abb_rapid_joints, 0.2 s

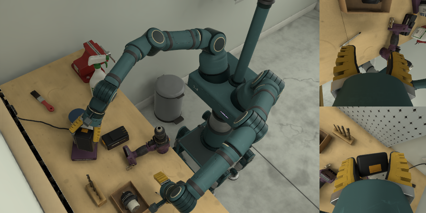R joints 3 63 43 47 -72 55 -13, 827 -74 237, 61 7 -79, 59 -70 40, 64. L joints 16 58 7 49 10 82 -20, 685 238 127, -9 -60 -79, -10 -79 61, 65. Torso joints 223. Camera 998 564 1234, -39 -46 -80, -79 61 3
T_ROB_R: MoveAbsJ [3.1,63.0,43.0,46.8,-72.3,55.3,-12.9], vmax, fine, tool0;
T_ROB_R: g_MoveTo 63.8;
T_ROB_L: MoveAbsJ [16.1,57.6,7.3,49.2,9.7,82.3,-20.2], vmax, fine, tool0;
T_ROB_L: g_MoveTo 64.5;
Set_torso [222.7];

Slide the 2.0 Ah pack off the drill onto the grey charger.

T_ROB_R: MoveAbsJ [7.2,64.5,48.0,44.2,-68.1,53.7,-32.0], vmax, fine, tool0;
T_ROB_R: g_MoveTo 54.7;
T_ROB_L: MoveAbsJ [16.1,57.4,7.3,49.5,9.7,82.2,-20.2], vmax, fine, tool0;
T_ROB_L: g_MoveTo 63.4;
